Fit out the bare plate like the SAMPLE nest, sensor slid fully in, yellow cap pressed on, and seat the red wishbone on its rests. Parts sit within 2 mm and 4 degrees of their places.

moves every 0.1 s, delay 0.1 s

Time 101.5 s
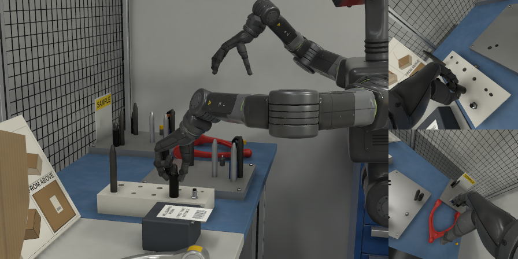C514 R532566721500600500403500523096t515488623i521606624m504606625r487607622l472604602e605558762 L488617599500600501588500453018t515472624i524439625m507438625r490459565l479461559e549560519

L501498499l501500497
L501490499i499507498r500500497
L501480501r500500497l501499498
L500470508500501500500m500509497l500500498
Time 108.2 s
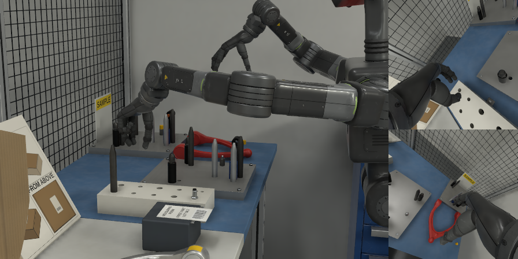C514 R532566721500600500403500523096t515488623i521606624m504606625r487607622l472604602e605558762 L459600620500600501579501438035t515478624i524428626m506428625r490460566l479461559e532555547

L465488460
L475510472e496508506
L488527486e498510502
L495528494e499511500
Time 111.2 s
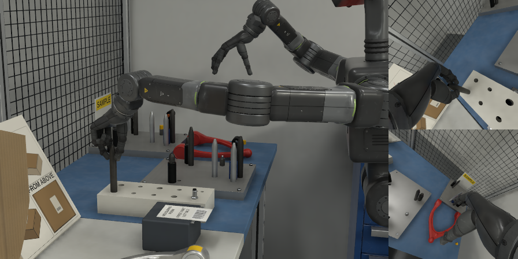C514 R532566721500600500403500523096t515488623i521606624m504606625r487607622l472604602e605558762 L448606608500600500579500438011t515468624i524443626m506440625r490460564l479461558e531560549

L501497499i499508497m499506497r500500497l501499497
L501490499r500500497
L501481500t501487496l500500498
L503470502t501485495i498508497m500507497r500500497l500500498
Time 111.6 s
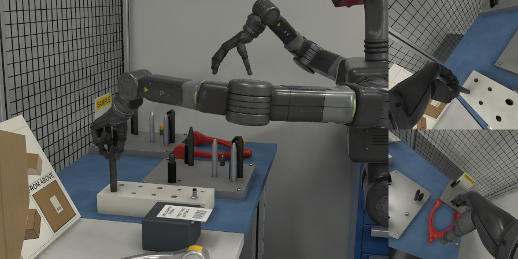C514 R532566721500600500403500523096t515488623i521606624m504606625r487607622l472604602e605558762 L447604608500600500579500438010t515467624i524444625m505440625r490460561l479460555e531559549

L508465507500501500500l500500498
L521464520500504500500r500499497l500499498
L534467534500506500500l500499498e503480501
L543471543500507500500
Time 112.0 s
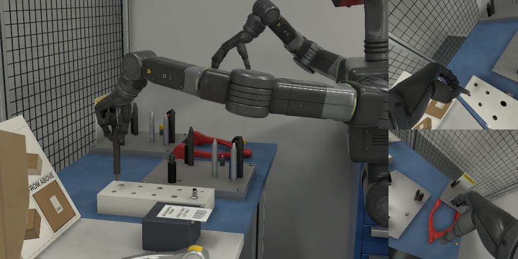C514 R532566721500600500403500523096t515488623i521606624m504606625r487607622l472604602e605558762 L454591615500600500576500435009t514467624i524444625m505440625r490459558l478459552e531553549

L545474545500507500500r500499498l500499499
L545476544500508500500
L545476545500508500500
L546476545500508499500r499499499e500483516
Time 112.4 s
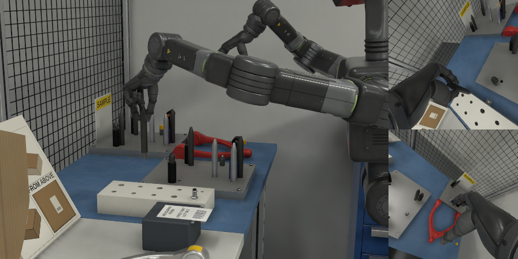C514 R532566721500600500403500523096t515488623i521606624m504606625r487607622l472604602e605558762 L471582633499600500569500428009t514466624i524444625m505440625r490458556l478458551e532547551

L545480544500508499500e500481519
L543494542500507500500
L539511538500507500500
L528537526
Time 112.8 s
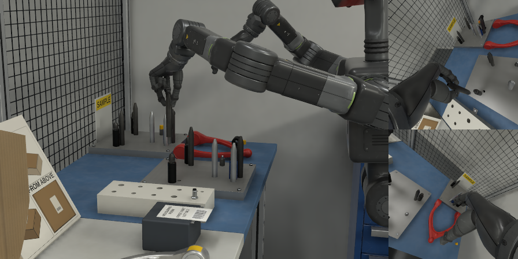C514 R532566721500600499403500523096t515488623i521606624m504606625r487607622l472604602e605558762 L487580650500600500562500421009t514466624i524444625m505440625r490458556l478458551e531542558

L514553512
L504557502501501500500e494525498
L501550499e496522496
L501529498e498511498
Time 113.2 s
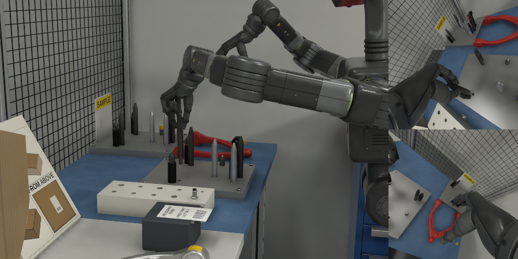C514 R532566721500600500403500523096t515488623i521606624m504606625r487607622l472604602e605558762 L490600653500600500560500420009t514466624i524444625m505440625r490458556l478458551e529550558

Le499506499
L501498499
hold
hold
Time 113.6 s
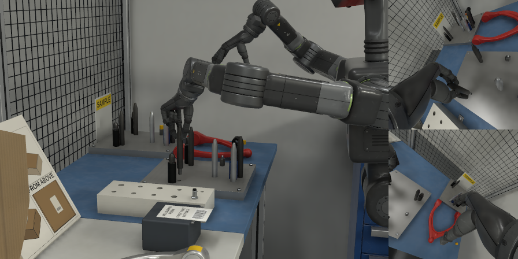C514 R532566721500600499403500523096t515488623i521606624m504606625r487607622l472604602e605558762 L491603653500600500560500420009t514466624i524444625m505440625r490458556l478458551e529552558

hold
hold
hold
hold
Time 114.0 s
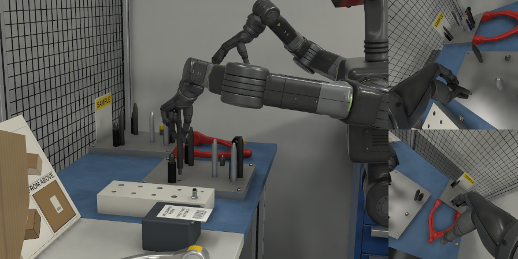C514 R532566721500600499403500523096t515488623i521606624m504606625r487607622l472604602e605558762 L491603653500600500560500420009t514466624i524444625m505440625r490458556l478458551e529552558

hold
hold
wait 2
Lm500508496r500499500
L500500498
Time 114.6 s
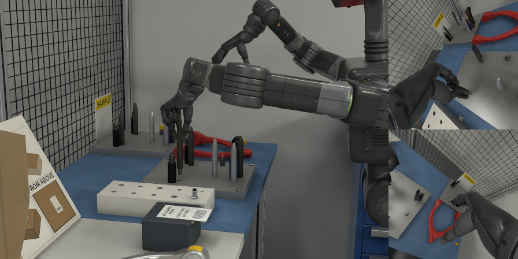C514 R532566721500600499403500523096t515488623i521606624m504606625r487607622l472604602e605558762 L491603653500600500560500420009t514466624i524444625m505440625r490458556l478458551e529552558

L498503498
L497506498
L498508499
L500508499
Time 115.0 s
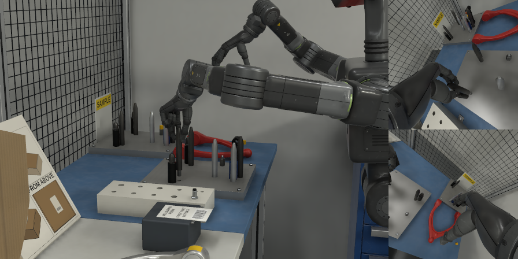C514 R532566721500600499403500523096t515488623i521606624m504606625r487607622l472604602e605558762 L490605653500600500560500420009t514467624i524444625m506440625r490457556l478458551e529554558

L501507499
L501505498
L502505497502500501500
L503506496
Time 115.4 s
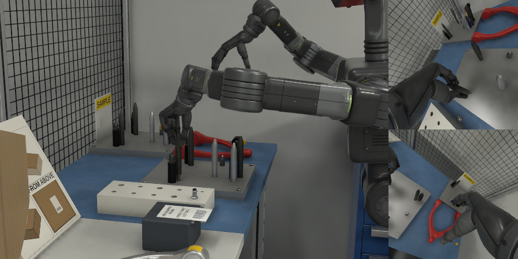C514 R532566721500600499403500523096t515488623i521606624m504606625r487607622l472604602e605558762 L490609653500600500560500420009t514467624i524444625m506440625r490457556l478458551e528555558

L502508497
L501508498
L500507499500500501500
L501504499
